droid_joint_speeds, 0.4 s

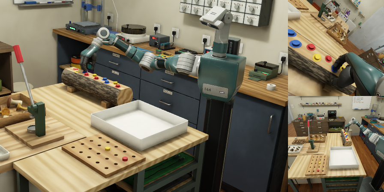R joints 119 123 -75 71 86 -89 -39, 138 -739 140, 4 -3 -100, 96 -28 5, 32, tips 15 23 125, 22 70 124, 6 69 123, -10 40 66, -21 39 59. Torso joints 615. Base. Camera 1965 556 800, -84 -42 -34, -47 88 6

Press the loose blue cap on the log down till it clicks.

[-0.07, -0.07, 0.13, -0.04, -0.01, -0.07, 0.03, 0.62, 0.000, 0.000, 0.000, 0.004, 0.002, 0.003, 0.000, 0.004, 0.004, 0.000, 0.000, 0.000, 0.000, 0.000, 0.000, 0.000, 0.000, 0.000, 0.000]
